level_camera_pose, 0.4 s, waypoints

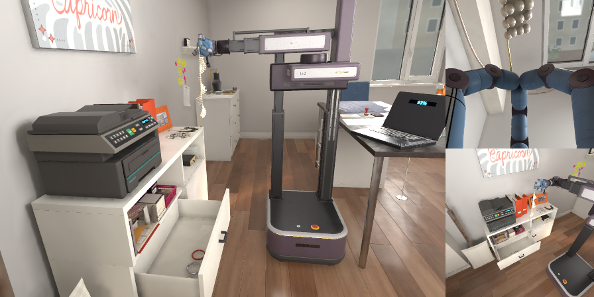R -104 -76 1315, -17 3 -98, 81 -57 -16, 3, tips 0 -9 133, 8 4 133, -9 5 133. Camera 920, -1 31 95, 100 4 0
R474481579483503402581443484003t500500500i500500500m500500500

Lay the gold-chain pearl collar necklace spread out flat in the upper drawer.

R474493579483503402581443484000t500505497i493496495m509495493
